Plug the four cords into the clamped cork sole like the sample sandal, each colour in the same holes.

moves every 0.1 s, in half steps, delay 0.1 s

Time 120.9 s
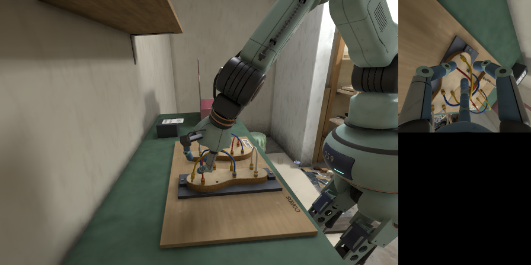C521 R495567371465587535493460591037t500474647i523514646m477513647e578459381

hold
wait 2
R491516511496510498500t500505500i496498500m505498500
R486530519494518497500
R484536520496514498500t500505500i496498500m505497500
R487532515t500505500i496498500m504497500
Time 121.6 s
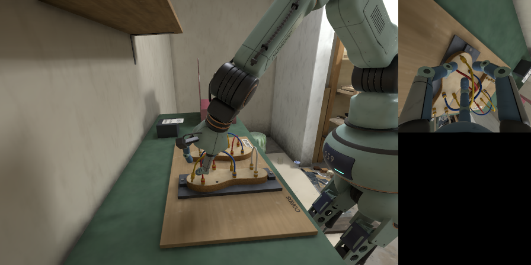C521 R493571373469588535500463593030t500478647i521512646m481512647e574463381

R491526511t500505500i496498500m504497500
R495516507t500505500i496498500m505497500
R496510502t500505500i496497500m505497500
R498506502t500505500i496497500m505497500
Rt500505500i496497500m505497500
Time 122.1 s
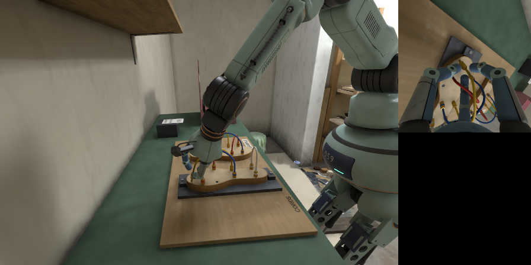C521 R491577375469588535501463593016t500485647i515509647m487508647e571466381

Rt500505500i496498500m505497500
Rt500505500i496498500m505497500
Rt500505500i496498500m505497500
R502496500t500505500i495497500m506497500
R504492500t500505500i494497500m506497499
